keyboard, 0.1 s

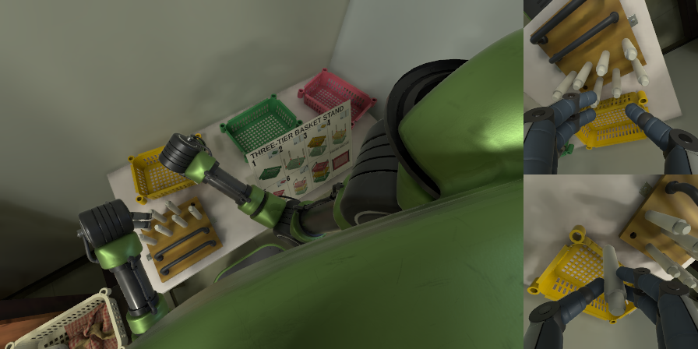R -233 710 343, -27 96 0, -32 -9 -94, 11, tips 0 -13 143, 12 15 146, -12 14 146. L -363 670 162, 3 97 24, -100 1 7, 33, tips 0 26 145, 12 -24 147, -12 -24 147. Base. Camera 905, 0 91 41, 100 0 0

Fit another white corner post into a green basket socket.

R> d11 r6 w21 x11 L> d13 f4 w7 e4
